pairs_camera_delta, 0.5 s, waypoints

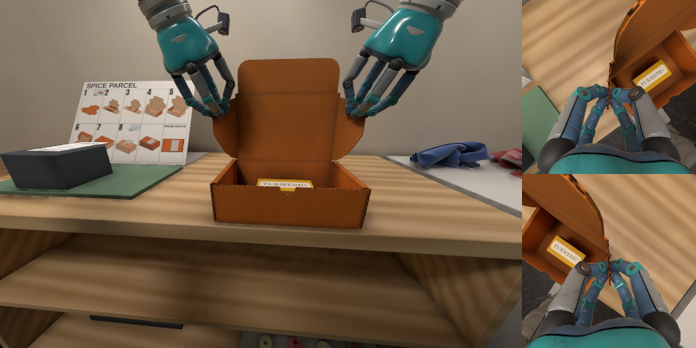R 165 -110 301, -25 68 68, 92 39 -6, 3, tips 0 -8 123, 8 0 122, 0 9 122, -8 0 121. L -76 -116 318, 33 69 64, 94 -33 -12, 4, tips 0 8 121, 8 0 121, 0 -9 122, -7 0 121. Base. Camera 161, 0 -94 -33

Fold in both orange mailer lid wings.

R: position x=+5 y=-1 z=+2 rotation rx=+0.2 ry=-7.8 rz=-2.6 grip=-3 thumb thumb_x=+0 thumb_y=+12 thumb_z=-7 index index_x=-14 index_y=-2 index_z=-8 middle middle_x=+0 middle_y=-14 middle_z=-8 ring ring_x=+9 ring_y=-2 ring_z=-4 | L: position x=-3 y=-2 z=+3 rotation rx=+0.3 ry=+8.0 rz=+2.7 grip=-4 thumb thumb_x=+0 thumb_y=-5 thumb_z=-2 index index_x=-6 index_y=+1 index_z=-3 middle middle_x=+0 middle_y=+8 middle_z=-4 ring ring_x=+7 ring_y=+1 ring_z=-4
